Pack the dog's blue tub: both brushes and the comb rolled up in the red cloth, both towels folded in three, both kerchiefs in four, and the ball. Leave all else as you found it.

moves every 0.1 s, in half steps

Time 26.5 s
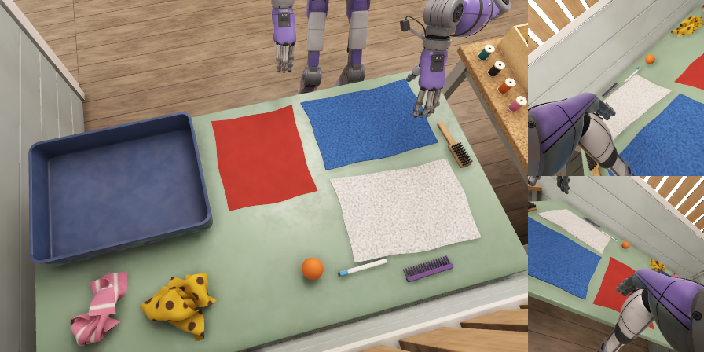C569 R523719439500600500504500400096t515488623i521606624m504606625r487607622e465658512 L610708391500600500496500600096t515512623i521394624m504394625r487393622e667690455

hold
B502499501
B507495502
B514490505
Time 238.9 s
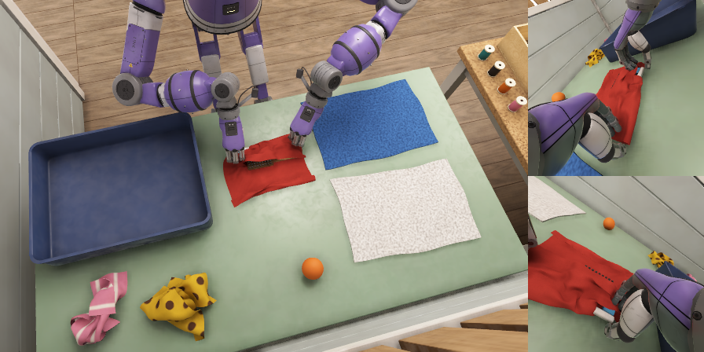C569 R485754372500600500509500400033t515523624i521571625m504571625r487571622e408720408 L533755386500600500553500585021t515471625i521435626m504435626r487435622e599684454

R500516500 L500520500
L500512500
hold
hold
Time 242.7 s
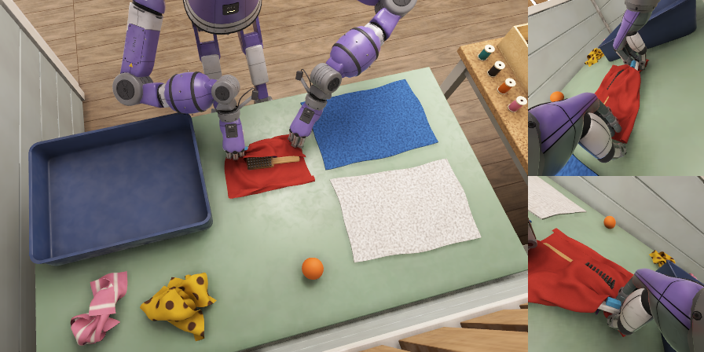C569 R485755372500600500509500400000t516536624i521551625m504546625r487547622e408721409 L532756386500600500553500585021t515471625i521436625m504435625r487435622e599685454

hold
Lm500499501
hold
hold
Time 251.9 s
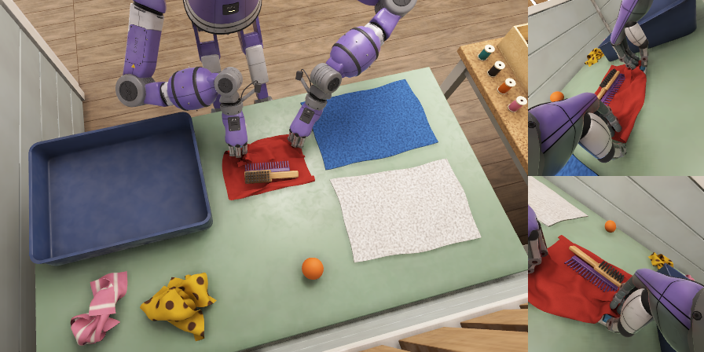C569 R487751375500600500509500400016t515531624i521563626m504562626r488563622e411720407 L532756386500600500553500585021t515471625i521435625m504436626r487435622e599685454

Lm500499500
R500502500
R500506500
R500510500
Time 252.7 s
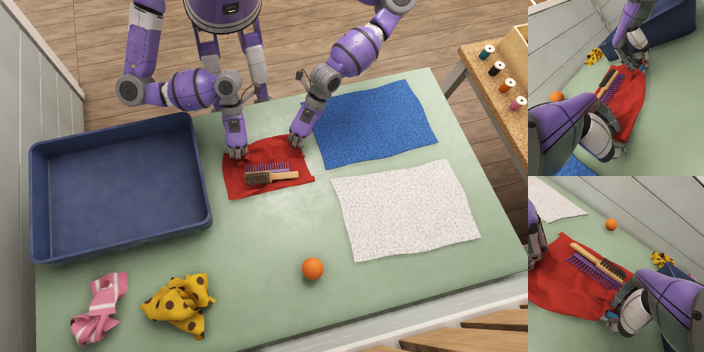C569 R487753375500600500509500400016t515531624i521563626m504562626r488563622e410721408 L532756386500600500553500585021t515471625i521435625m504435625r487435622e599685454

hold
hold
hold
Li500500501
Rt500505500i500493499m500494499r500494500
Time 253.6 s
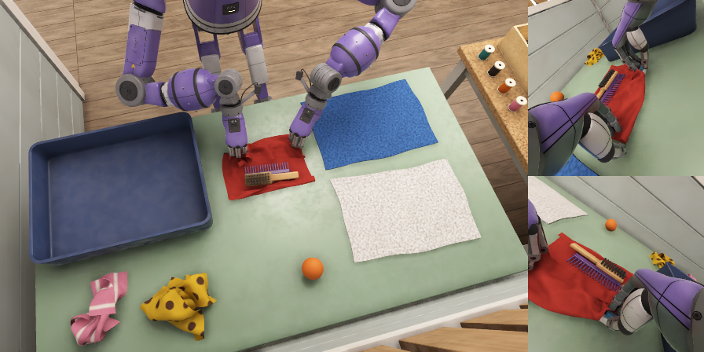C569 R487753375500600500509500400010t514533625i521558626m504557626r488556622e410721408 L532756386500600499553500585021t515471625i521436626m504435625r487435622e599685454

Ri500492499m500494499r500494499
Ri499492498m500493499r500494499 Li500499500
Ri499492498m501493499
Ri499496499m501493499r500497500
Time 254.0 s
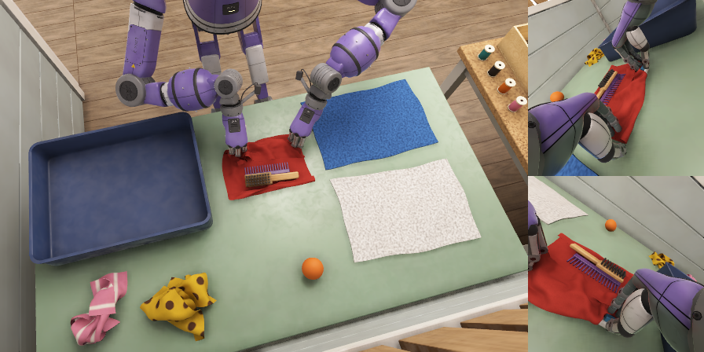C569 R487753374500600500509499400009t514528625i521552626m503552626r488548621e410721408 L532756386500600500553500585021t515471625i521435626m504435625r487435622e599685454

Rt501512497i499494498m501497498 Li500499500
Rt501513497i499494498m500497498
Rt501512497
Rt501508498i500495498
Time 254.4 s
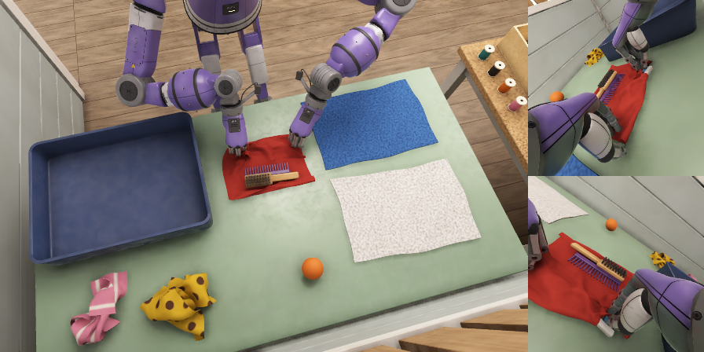C569 R487753375500600500510500400000t515536624i520549625m504549625r488547621e410721408 L532756386500600500553500585021t515471625i521435625m504435625r487435622e599685454

Rt501509498i500494498m500498499
Rt501510498i500493498
Rt501511497i499492497m500497499
Rt501512496i499491496
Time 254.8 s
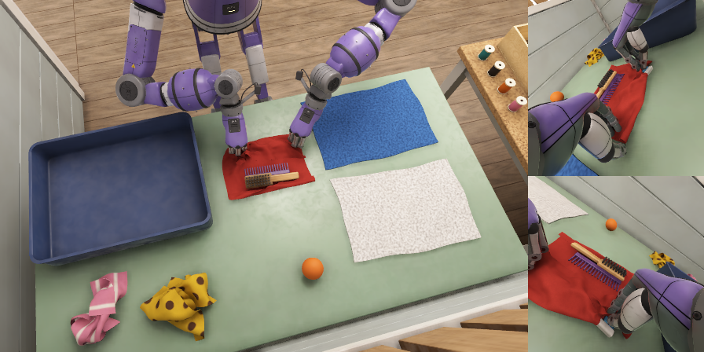C569 R487753375500600500509500400000t515538624i521550625m504549625r488547621e410721408 L532756386500600500553500585021t515471625i521435625m504435625r487435622e599685454

Rt502513495i499490496m501496498
Rt502515495i499489496m501496498
Rt502515495m501495498
Rt502517494i497489495
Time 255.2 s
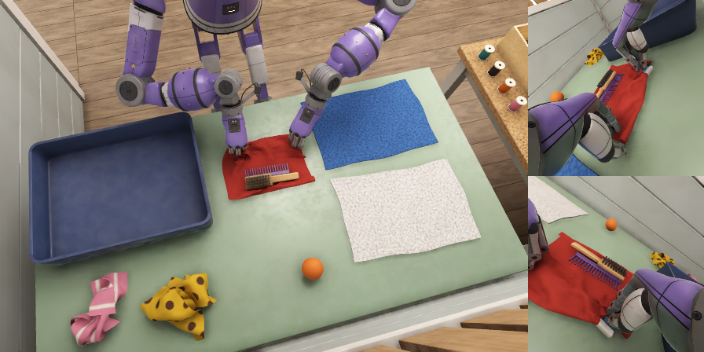C569 R487753375500600500509500400000t515538624i523548625m504548625r488547621e410721408 L532756386500600500553500585021t515471625i521435625m504435625r487435622e599685454

hold
Li500500499
Ri498489495m500494497
Rm500494497
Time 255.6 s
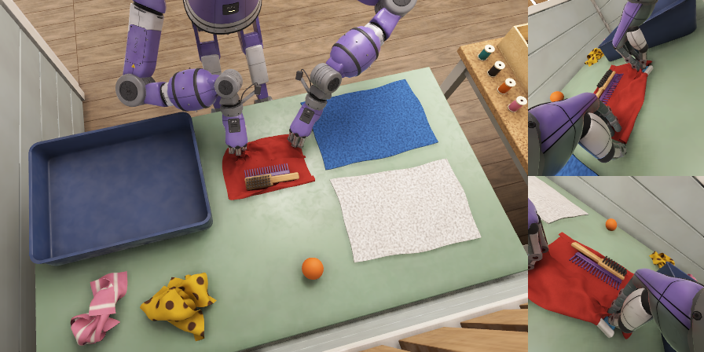C569 R487753375500600500509500400000t514539624i519550625m504549626r488547621e410721408 L532756386500600500553500585021t515471625i521435625m504435625r487435622e599685454

Li500500501
hold
hold
Rt504516494
Lm501500500
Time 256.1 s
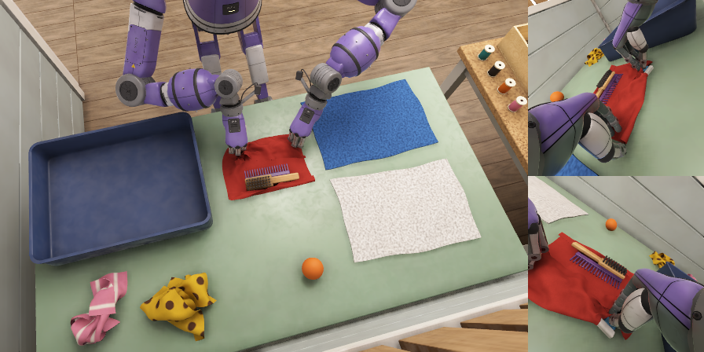C569 R487753375500600500509500400000t513539624i518550625m504549626r488547621e410721408 L532756386500600500553500585021t515471625i521436625m504435625r487435622e599685454

hold
hold
Li500499500
hold
Lm499500501
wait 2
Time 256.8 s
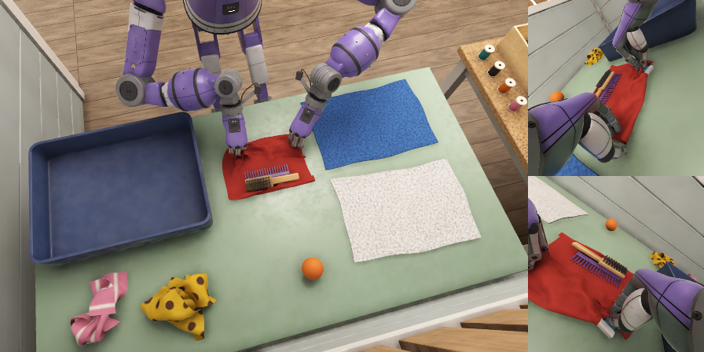C569 R487753375500600500509500400000t513539624i518550625m504549626r488547621e410721408 L532756386500600500553500585021t515471625i521436625m504436625r487435622e599685454

hold
Lm500499500
hold
hold
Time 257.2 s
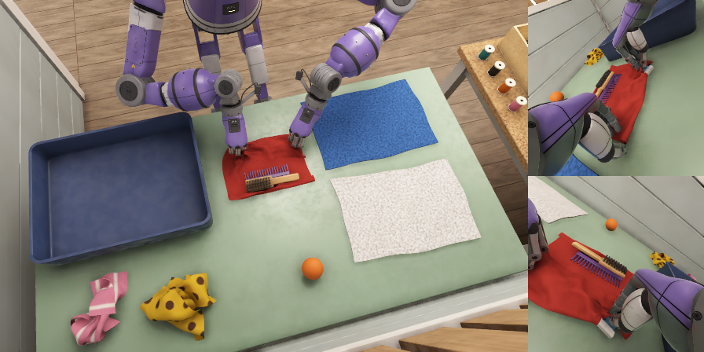C569 R487753375500600500509500400000t513539624i518550625m504549626r488547621e410721408 L532756386500600500553500585021t515471625i521436625m504436625r487435622e599685454

hold
hold
hold
hold
hold
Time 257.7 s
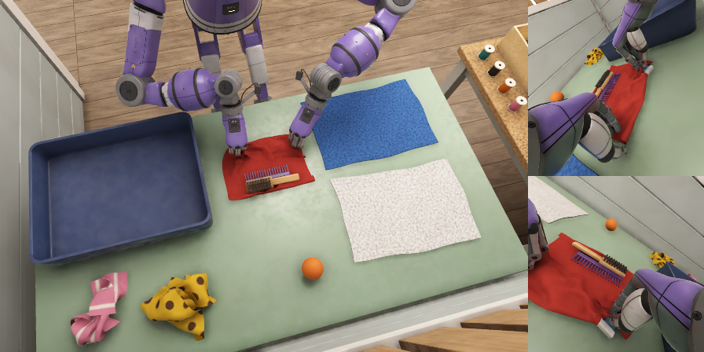C569 R487753375500600500509500400000t513539624i518550625m504549626r488547621e410721408 L532756386500600500553500585021t515471625i521436625m504435625r487435622e599685454

hold
R507500496 Li500499501
R512500492
R514500493
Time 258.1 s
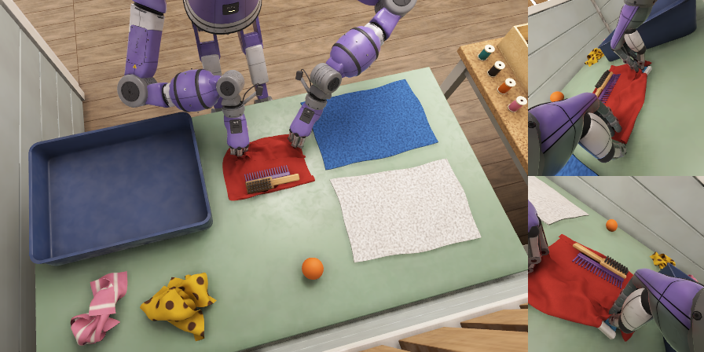C569 R488753374500600500509500400000t513539624i518550625m504549626r488547621e412721408 L532756386500600500553500585021t515471625i521436626m504435625r487435622e599685454

R513500494 Li500498500
R512500492
R513498491
R514498493
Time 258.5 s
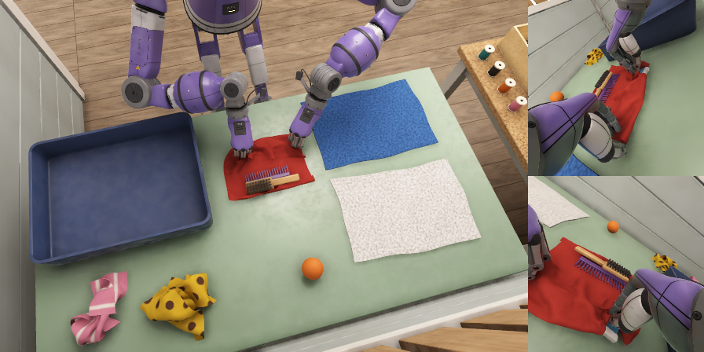C569 R491753372500600500510500400000t513539624i518550625m504549626r488547621e415721407 L532756386500600500553500585021t515471625i521435625m504435625r487435622e599685454

R514500493
R513500491
R512498492
hold
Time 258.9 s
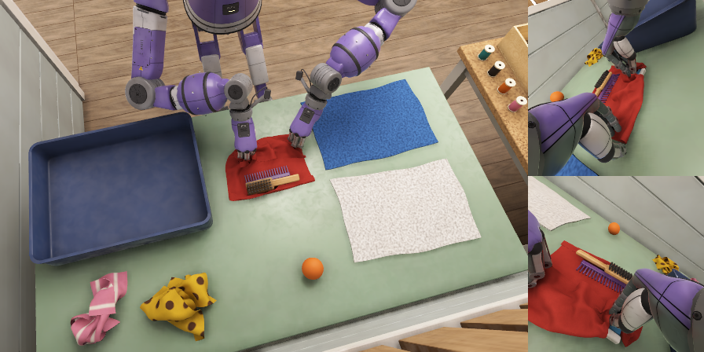C569 R494753371500600500509500400000t513539624i518550625m504549626r488547621e418721406 L532756386500600500553500585021t515471625i521435625m504435625r487435622e599685454

Lm499499501
R502500499
hold
Lm500499500
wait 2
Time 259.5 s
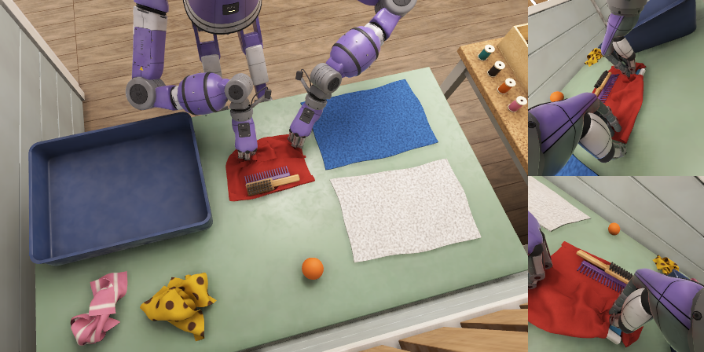C569 R494753371500600500509500400000t513539624i518550625m504549626r488547621e418721405 L532756386500600500553500585021t515471625i521435625m503435625r487435622e599685454

hold
Lm501499501
hold
hold
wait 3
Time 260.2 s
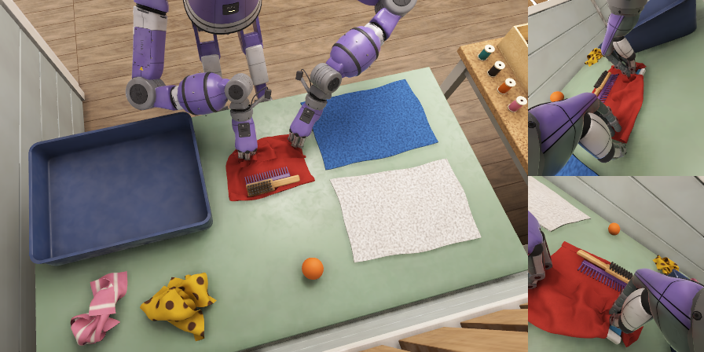C569 R494753371500600500509500400000t513539624i518550625m504549626r488547621e418721405 L532756386500600500553500585021t515471625i521435625m504435625r487435622e599685454

hold
hold
Lm499499500
hold
